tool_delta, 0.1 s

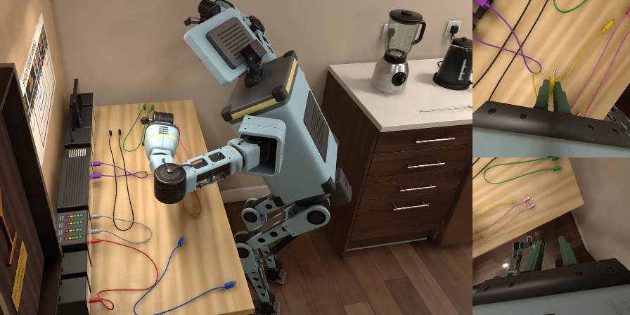R -107 863 1899, -14 99 0, 0 0 100, 31. L -260 1085 1460, -20 94 29, 81 -1 58, 10. Base. Camera 1184, 3 59 80, 100 -5 0

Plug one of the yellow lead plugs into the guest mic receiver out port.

R500500500 L444473479505499485490 B500500500
